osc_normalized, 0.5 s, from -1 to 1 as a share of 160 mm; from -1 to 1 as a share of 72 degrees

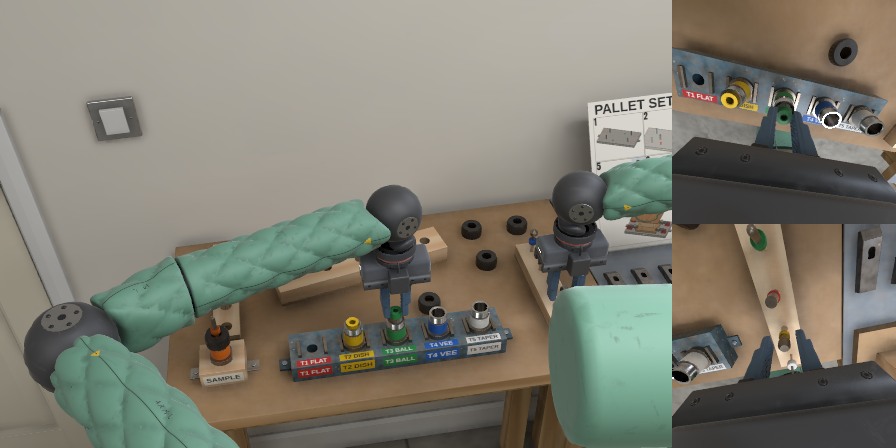R 638 -310 77, 0 0 -100, -20 -98 0, 33. L 683 -6 109, 0 0 -100, -20 -98 0, 20. Base. Camera -167 324 1041, 75 -21 -63, -32 -95 -7

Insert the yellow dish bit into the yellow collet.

[0.002, -0.002, -0.077, 0.000, 0.000, 0.000, 0.41, 0.002, -0.004, -0.058, 0.000, 0.000, 0.000, 0.99, 0.000, 0.000, 0.000]
